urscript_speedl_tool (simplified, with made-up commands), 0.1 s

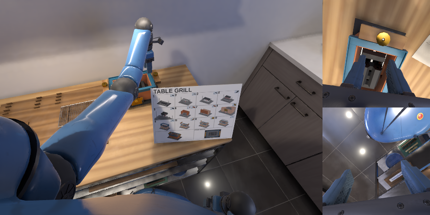R 242 750 17, 0 100 0, -97 0 23, 94. L -76 526 660, 0 100 0, 39 0 -92, 42. Base. Camera 1589, 0 81 59, 100 0 0

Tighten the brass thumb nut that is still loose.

right: speedl(in_tool([0.000, 0.000, 0.000, 0.00, 0.00, 0.00]), a=5)
right: rq_move(0)
left: speedl(in_tool([0.000, 0.000, 0.000, 0.00, 0.00, -0.09]), a=5)
left: rq_move(141)
set_base([0.000, 0.000, 0.00])
